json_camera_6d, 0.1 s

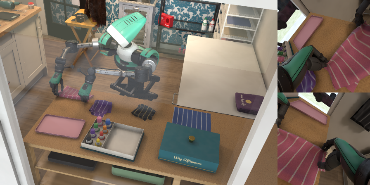R -567 -5 1933, 4 87 50, -31 48 -82, 48, tips 15 15 124, 23 78 125, 6 78 125, -10 40 66, -22 40 59. L -377 49 1875, -1 69 72, 51 -62 60, 0, tips 12 -40 126, 24 -48 125, 1 -50 126, -10 -43 56, -22 -41 51. Base. Camera 1993, 7 -80 -59
{"right": {"position": [-0.567, -0.005, 1.933], "rotation": [0.949, 0.121, -0.290, -0.311, 0.484, -0.818], "gripper": 0.048, "thumb": [0.015, 0.015, 0.124], "index": [0.023, 0.078, 0.125], "middle": [0.006, 0.078, 0.125], "ring": [-0.010, 0.040, 0.066], "little": [-0.022, 0.040, 0.059]}, "left": {"position": [-0.377, 0.049, 1.875], "rotation": [-0.859, -0.375, 0.349, 0.512, -0.618, 0.596], "gripper": 0.000, "thumb": [0.012, -0.040, 0.126], "index": [0.024, -0.048, 0.125], "middle": [0.001, -0.050, 0.126], "ring": [-0.010, -0.043, 0.056], "little": [-0.022, -0.041, 0.051]}, "base": [0.000, 0.000, 0.000]}

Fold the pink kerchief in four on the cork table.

{"right": {"position": [-0.569, -0.003, 1.930], "rotation": [0.949, 0.121, -0.290, -0.311, 0.484, -0.818], "gripper": 0.031, "thumb": [0.015, 0.022, 0.124], "index": [0.023, 0.072, 0.125], "middle": [0.006, 0.071, 0.125], "ring": [-0.010, 0.040, 0.066], "little": [-0.021, 0.040, 0.059]}, "left": {"position": [-0.377, 0.049, 1.875], "rotation": [-0.859, -0.375, 0.349, 0.513, -0.618, 0.596], "gripper": 0.000, "thumb": [0.017, -0.065, 0.116], "index": [0.021, -0.039, 0.122], "middle": [0.005, -0.038, 0.120], "ring": [-0.010, -0.042, 0.056], "little": [-0.021, -0.041, 0.052]}, "base": [0.000, 0.000, 0.000]}
